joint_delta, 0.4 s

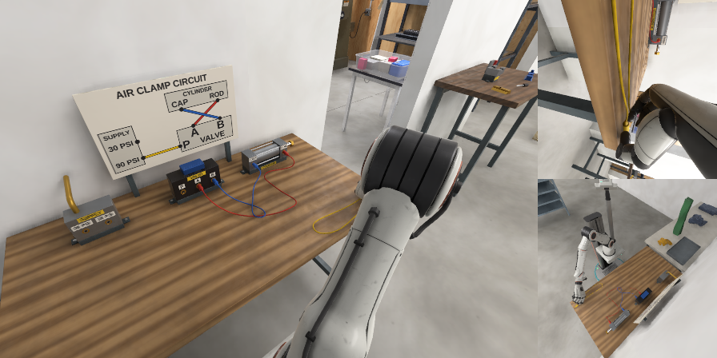R joints 72 30 112 -38 -38 -27, 358 -662 887, 4 -82 -56, 100 5 0, 12, tips 24 43 155, 25 91 156, 9 62 105, -14 57 94, -30 55 84. Torso joints 480. Base. Camera 10 104 1559, 63 -45 -63, -58 -81 0

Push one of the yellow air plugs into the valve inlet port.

R500503498501500499493t500505500i501495501m500500499r500500500l500500500 B500500500
